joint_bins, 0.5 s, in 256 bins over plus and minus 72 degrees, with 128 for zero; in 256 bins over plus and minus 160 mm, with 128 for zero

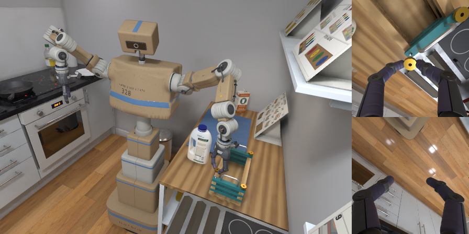R joints 151 46 -118 124 -84 42 123, 294 -312 331, 1 0 -100, 80 61 0, 62, tips 0 -40 146, 0 39 147. L joints -32 132 -4 94 -43 31 -15, 339 550 169, 0 0 -100, 71 71 0, 17, tips 0 17 145, 0 -17 146. Torso joints 537. Base. Camera 1076 544 837, -83 -24 -50, -32 94 7

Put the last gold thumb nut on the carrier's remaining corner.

128 128 128 128 128 128 128 125 128 128 128 128 128 128 117 125 131 126 133 123 129 5 128 128 128 128 128 128 128 128 128 128
